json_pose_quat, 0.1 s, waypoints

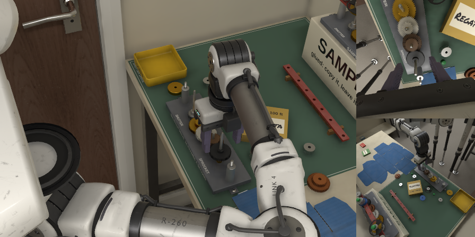R 610 117 82, 0 -1 -100, 100 -3 0, 59. Base. Camera 246 -487 908, 27 62 -74, 92 -39 1
{"arm": {"position": [0.610, 0.117, 0.082], "rotation": [0.005, 0.716, 0.698, -0.003], "gripper": 0.059}, "base": [0.000, 0.000, 0.000]}

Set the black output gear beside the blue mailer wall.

{"arm": {"position": [0.610, 0.117, 0.063], "rotation": [0.005, 0.715, 0.699, 0.000]}}
